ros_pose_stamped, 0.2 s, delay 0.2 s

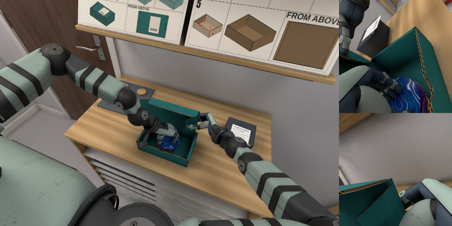R 502 -186 136, 0 94 -35, 100 0 0, 28, tips 12 5 105, 18 45 106, 3 46 106, -11 45 103. L 425 -116 42, 1 0 -100, -54 84 -1, 31, tips 12 -18 104, 17 -60 105, 3 -63 105, -11 -65 102. Base. Camera 80 -249 645, 62 23 -75, 37 -93 2
right_pose: {position: {x: 0.5019, y: -0.1856, z: 0.1361}, orientation: {x: -0.581, y: -0.580, z: -0.403, w: 0.405}}
right_gripper: {position: 0.0280}
right_thumb: {thumb_x: 0.0118, thumb_y: 0.0049, thumb_z: 0.1045}
right_index: {index_x: 0.0177, index_y: 0.0452, index_z: 0.1060}
right_middle: {middle_x: 0.0034, middle_y: 0.0456, middle_z: 0.1055}
right_ring: {ring_x: -0.0106, ring_y: 0.0449, ring_z: 0.1032}
left_pose: {position: {x: 0.4250, y: -0.1159, z: 0.0424}, orientation: {x: -0.282, y: 0.959, z: -0.004, w: 0.004}}
left_gripper: {position: 0.0312}
left_thumb: {thumb_x: 0.0125, thumb_y: -0.0176, thumb_z: 0.1040}
left_index: {index_x: 0.0172, index_y: -0.0600, index_z: 0.1050}
left_middle: {middle_x: 0.0033, middle_y: -0.0630, middle_z: 0.1049}
left_ring: {ring_x: -0.0106, ring_y: -0.0647, ring_z: 0.1024}
base: {forward: 0.0000, left: 0.0000, turn_left: 0.000}

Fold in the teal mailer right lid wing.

right_pose: {position: {x: 0.5023, y: -0.1850, z: 0.1355}, orientation: {x: -0.581, y: -0.579, z: -0.403, w: 0.405}}
right_gripper: {position: 0.0000}
right_thumb: {thumb_x: 0.0164, thumb_y: 0.0503, thumb_z: 0.0911}
right_index: {index_x: 0.0157, index_y: 0.0234, index_z: 0.0933}
right_middle: {middle_x: 0.0044, middle_y: 0.0354, middle_z: 0.0991}
right_ring: {ring_x: -0.0095, ring_y: 0.0381, ring_z: 0.0993}
left_pose: {position: {x: 0.4241, y: -0.1137, z: 0.0339}, orientation: {x: -0.281, y: 0.960, z: -0.001, w: 0.005}}
left_gripper: {position: 0.0348}
left_thumb: {thumb_x: 0.0125, thumb_y: -0.0161, thumb_z: 0.1041}
left_index: {index_x: 0.0172, index_y: -0.0628, index_z: 0.1056}
left_middle: {middle_x: 0.0033, middle_y: -0.0637, middle_z: 0.1056}
left_ring: {ring_x: -0.0106, ring_y: -0.0649, ring_z: 0.1024}
base: {forward: 0.0000, left: -0.0001, turn_left: 0.000}
